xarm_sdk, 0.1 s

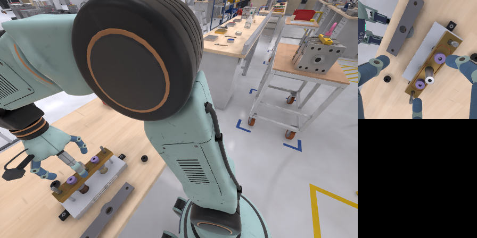R 387 83 1067, -14 3 -99, 98 -10 -14, 97, tips 0 -56 147, 49 28 147, -49 28 147. Base. Head -66 45. Camera 9 135 1467, 29 -65 -70, -92 -40 0
arm.set_servo_cartesian([387.0, 82.8, 1067.4, -171.7, -0.8, 83.9])
arm.set_gripper_position(580)
arm.move_thumb(0.0, -56.2, 146.5)
arm.move_index(49.2, 28.4, 146.9)
arm.move_middle(-49.1, 28.1, 146.9)
base.move(0.0, 0.0, 0.0)
head.move(-66.2, 44.5)

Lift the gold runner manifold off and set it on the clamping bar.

arm.set_servo_cartesian([422.7, 66.3, 1042.7, -168.5, -0.3, 83.6])
arm.move_thumb(0.0, -56.0, 146.5)
arm.move_index(48.9, 28.1, 146.9)
arm.move_middle(-48.8, 27.9, 146.9)
